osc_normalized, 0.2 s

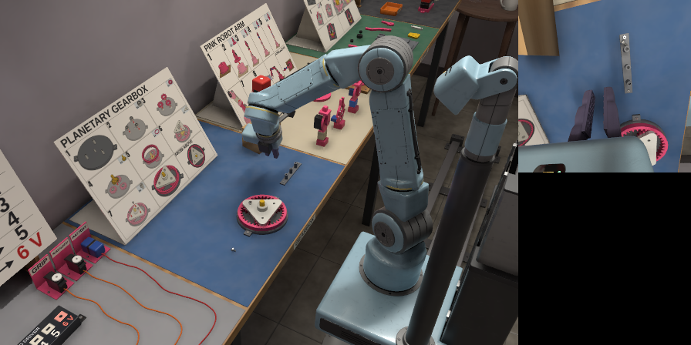R 451 -60 77, 2 -34 -94, -100 -6 0, 15. Base. Camera -79 922 900, 40 -67 -62, -87 -50 -1

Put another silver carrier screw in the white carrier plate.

[-0.041, -0.192, -0.042, 0.194, 0.031, 0.249, 0.59, 0.000, 0.000, 0.000]
